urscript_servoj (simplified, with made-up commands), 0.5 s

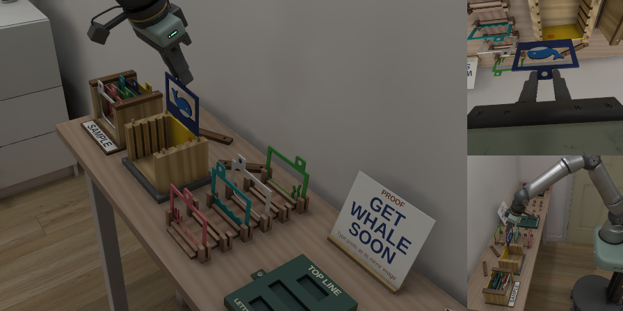R joints -2 30 24 92 -31 41 41, 640 178 241, 40 0 -92, 0 100 0, 24. Torso joints 525. Camera 253 -511 612, 49 66 -57, 82 -58 2
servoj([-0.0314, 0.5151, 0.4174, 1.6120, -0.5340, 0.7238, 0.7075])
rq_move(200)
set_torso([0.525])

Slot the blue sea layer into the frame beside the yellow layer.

servoj([-0.1452, 0.5948, 0.3856, 1.5177, -0.5729, 0.7524, 0.7916])
rq_move(219)
